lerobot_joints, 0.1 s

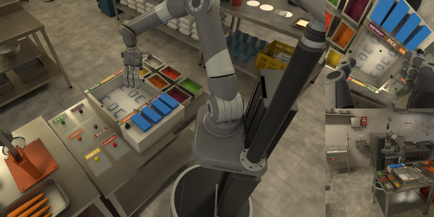R joints 67 39 46 96 -50 69 -118, 535 -310 1107, 0 1 -100, 2 100 1, 132, tips 0 -79 176, 30 76 178, 0 76 178, -30 76 178. Torso joints 891. Base. Camera 144 606 1929, 18 -64 -75, -98 -21 -5
{"j1.pos": 67.0, "j2.pos": 39.1, "j3.pos": 46.3, "j4.pos": 96.4, "j5.pos": -50.3, "j6.pos": 69.0, "j7.pos": -118.3, "grip.pos": 87, "thumb_x.pos": 0.0, "thumb_y.pos": -79.4, "thumb_z.pos": 176.1, "index_x.pos": 30.3, "index_y.pos": 75.8, "index_z.pos": 178.0, "middle_x.pos": 0.0, "middle_y.pos": 75.8, "middle_z.pos": 178.0, "ring_x.pos": -30.3, "ring_y.pos": 75.8, "ring_z.pos": 178.0, "t1.pos": 890.6, "forward.pos": 0.0, "left.pos": 0.0, "turn_left.pos": 0.0}

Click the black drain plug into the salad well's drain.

{"j1.pos": 64.7, "j2.pos": 38.8, "j3.pos": 47.5, "j4.pos": 102.0, "j5.pos": -49.0, "j6.pos": 64.4, "j7.pos": -110.0, "grip.pos": 76, "thumb_x.pos": 0.0, "thumb_y.pos": -72.4, "thumb_z.pos": 176.1, "index_x.pos": 30.3, "index_y.pos": 63.8, "index_z.pos": 178.0, "middle_x.pos": 0.0, "middle_y.pos": 63.8, "middle_z.pos": 178.0, "ring_x.pos": -30.3, "ring_y.pos": 63.8, "ring_z.pos": 178.0, "t1.pos": 889.4, "forward.pos": 0.0, "left.pos": 0.0, "turn_left.pos": 0.0}
